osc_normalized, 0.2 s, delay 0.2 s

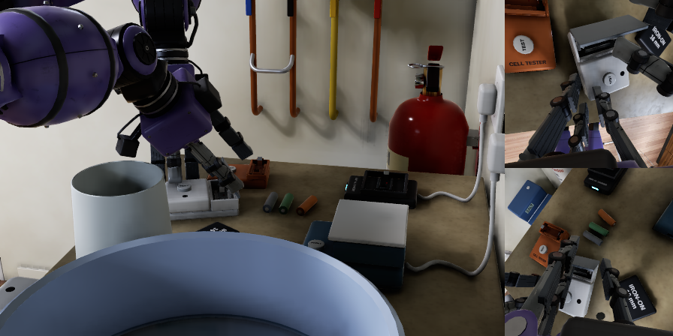R 579 151 81, 29 56 -78, 53 -77 -36, 42. L 470 183 49, 15 -26 -95, 46 -83 30, 17. Camera 983 -664 458, -38 84 -38, 92 40 -2

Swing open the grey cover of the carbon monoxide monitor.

[0.060, 0.030, 0.006, 0.000, 0.000, 0.000, 0.35, 0.000, 0.000, 0.000, 0.000, 0.000, 0.000, 0.74]
